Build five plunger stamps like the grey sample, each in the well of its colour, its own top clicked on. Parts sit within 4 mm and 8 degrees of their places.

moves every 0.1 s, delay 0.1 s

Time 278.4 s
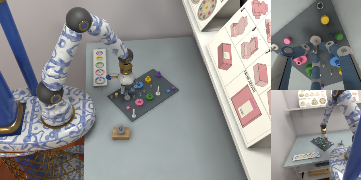C550 R489793496500600500540500591014t500486647i514508646m487508647e447664473

Ri496498500m504497500
Rt500501500i499500500m501499500
Rt500504498i495497498m505497498
Rt500505497i495497497m506497496
Rt500504498i497498498m504498497
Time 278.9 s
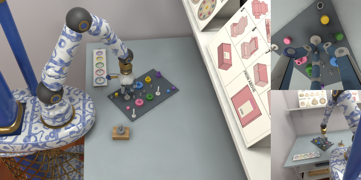C550 R489793496500600500540500591005t500491646i509505646m490506646e447664473

R500499500m503497498
R499495501t500504499i497498499m504497498
R497490505i496498498
R490486515t500504498m505496498
R482485526
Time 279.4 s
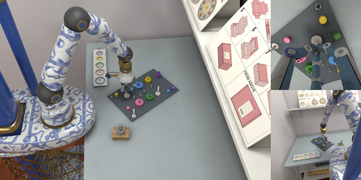C550 R488790497500600500541500591003t500492647i509505645m491506646e446663472

R476488536m505496497
R471493542
R470497545
R469499545
R469500545
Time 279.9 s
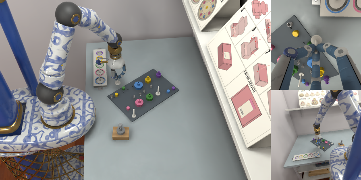C550 R474785518500600499541500591003t500491646i508505645m491505646e437662478

R469501545t500505498i495498498
R469501545
R470501544i495497497m506496497
R471501543
R472502542i494497497e486512522
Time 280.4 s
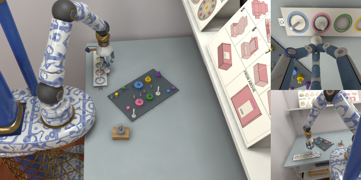C550 R457786542500600499540501591003t500492646i508505645m491506646e431666490

R475503536m506495496
R481504527t500505497
R488505517
R494505510
R497503505
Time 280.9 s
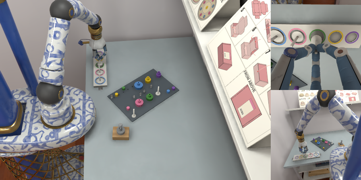C550 R447788556500600499540501591003t500492646i508505645m491505646e425672499

R499500501501500500500
R500500499
hold
hold
R500501499
R500504498
